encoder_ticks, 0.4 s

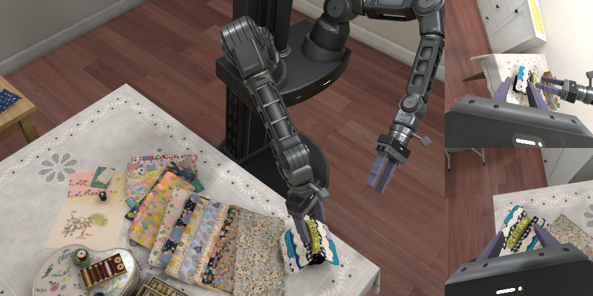R joints 37 29 16 93 -19 33 -31, 600 -400 151, 38 10 -92, 28 -96 2, 76. L joints 11 60 38 93 2 8 -14, 613 -170 183, 33 -78 -53, -35 -62 70, 42. Torso joints 562. Camera 992 -997 1295, -52 37 -77, 58 81 0
2463,2381,2227,3108,1831,2429,1692,76,2178,2729,2482,3108,2067,2144,1885,42,562

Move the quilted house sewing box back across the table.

2315,2353,2086,3165,1761,2354,1991,67,2181,2713,2481,3114,2067,2156,1887,42,562
